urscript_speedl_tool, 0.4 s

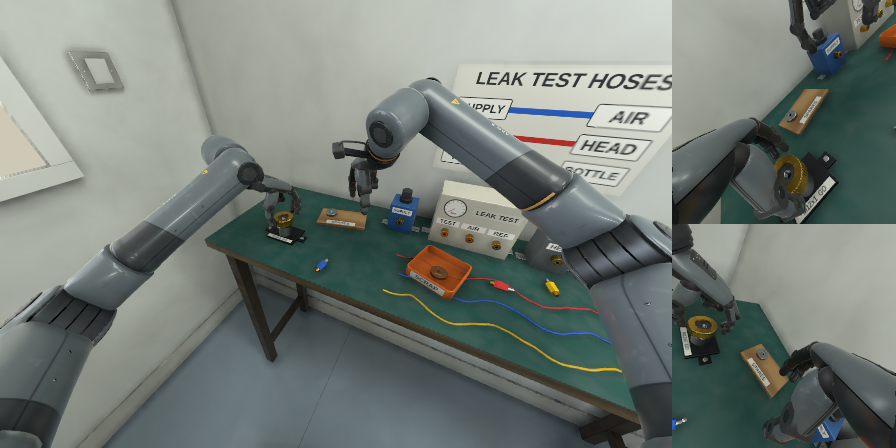R 59 270 475, -1 100 0, -14 0 99, 64, tips 17 6 124, 27 86 125, 6 87 125, -13 40 67. L -145 349 522, 1 100 0, -61 1 -79, 63, tips 17 -7 124, 27 -86 125, 6 -86 125, -13 -40 66. Base. Head 2 36. Camera 416, 0 59 81, 100 0 0

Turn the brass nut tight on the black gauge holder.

speedl(in_tool([0.000, 0.000, 0.000, 0.00, 0.00, 0.00]), a=5) # right
rq_move(85) # right
set_thumb([0.000, 0.000, 0.000]) # right
set_index([0.000, 0.000, 0.000]) # right
set_middle([0.000, 0.000, 0.000]) # right
set_ring([0.000, 0.000, 0.000]) # right
speedl(in_tool([-0.076, -0.045, 0.005, 0.00, 0.00, 0.00]), a=5) # left
rq_move(89) # left
set_thumb([0.000, 0.000, 0.000]) # left
set_index([0.000, 0.000, 0.000]) # left
set_middle([0.000, 0.000, 0.000]) # left
set_ring([0.000, 0.000, 0.000]) # left
set_base([0.000, 0.000, 0.000])
set_head([0.00, 0.00])
